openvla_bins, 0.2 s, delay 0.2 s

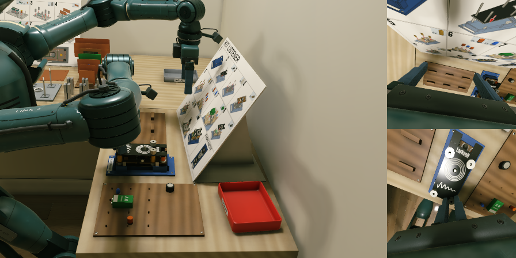R -186 45 1012, -7 88 47, 68 38 -62, 14. L -21 -139 1199, -7 89 46, 9 46 -88, 110. Base. Camera 584, 7 -89 -46

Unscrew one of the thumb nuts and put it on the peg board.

127 128 128 128 114 121 22 128 128 128 128 128 128 255 128 128 128
